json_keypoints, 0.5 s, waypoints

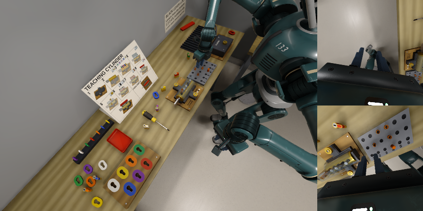R 393 -84 134, 1 0 -100, -71 -70 -1, 21. L 351 421 216, 0 0 -100, 50 -86 0, 36. Base. Camera 556 572 823, 9 -46 -88, -100 -7 -7
{"right": {"points": [391.8, -84.0, 254.3, 407.4, -69.3, 134.5, 377.9, -98.3, 134.2]}, "left": {"points": [351.3, 420.3, 336.1, 365.1, 396.3, 216.0, 336.8, 444.8, 216.1]}, "base": [0.0, 0.0, 0.000]}

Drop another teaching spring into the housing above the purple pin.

{"right": {"points": [381.8, -100.7, 177.7, 396.6, -86.6, 57.7, 367.2, -115.6, 57.8]}, "left": {"points": [351.5, 420.3, 335.5, 365.4, 396.3, 215.4, 337.0, 444.9, 215.6]}, "base": [0.1, 0.2, 0.000]}
